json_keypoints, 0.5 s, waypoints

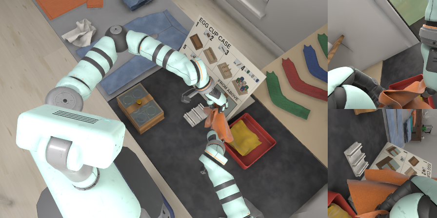R 476 -55 190, 61 -19 -77, 23 97 -6, 0, tips 11 34 106, 17 41 105, 3 42 106. L 487 28 314, 2 -3 -100, -57 82 -3, 0, tips 13 -37 102, 19 -49 105, 4 -50 105. Base. Camera 87 -229 1228, 24 36 -90, 82 -57 0
{"right": {"points": [402.6, -31.8, 282.3, 473.9, -64.5, 191.0, 478.6, -45.1, 189.8], "thumb": [11.3, 33.8, 105.6], "index": [16.6, 41.0, 105.1], "middle": [3.3, 41.6, 106.2]}, "left": {"points": [485.1, 31.4, 433.5, 481.3, 36.6, 313.2, 493.0, 19.8, 313.9], "thumb": [13.1, -36.6, 102.5], "index": [18.5, -48.8, 104.5], "middle": [3.7, -50.5, 104.7]}, "base": [0.0, 0.0, 0.000]}

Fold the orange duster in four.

{"right": {"points": [419.5, -67.9, 307.4, 479.6, -92.7, 206.0, 482.2, -72.6, 204.6], "thumb": [15.0, 56.5, 96.8], "index": [16.3, 27.4, 99.3], "middle": [4.0, 33.8, 102.0]}, "left": {"points": [486.9, 24.8, 427.9, 483.8, 29.5, 307.6, 494.6, 12.6, 308.4], "thumb": [14.0, -47.3, 98.1], "index": [17.1, -40.8, 101.0], "middle": [4.1, -46.9, 103.4]}, "base": [0.0, 0.2, 0.000]}
